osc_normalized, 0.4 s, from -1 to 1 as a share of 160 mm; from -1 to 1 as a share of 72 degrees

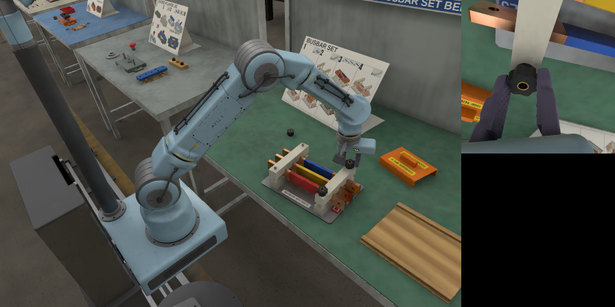R 584 -223 104, 0 0 -100, -54 84 0, 29. Camera -119 -666 824, 42 65 -63, 78 -62 -12

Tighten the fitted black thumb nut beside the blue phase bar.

[0.032, 0.008, 0.000, -0.001, -0.001, -0.290, 0.99]
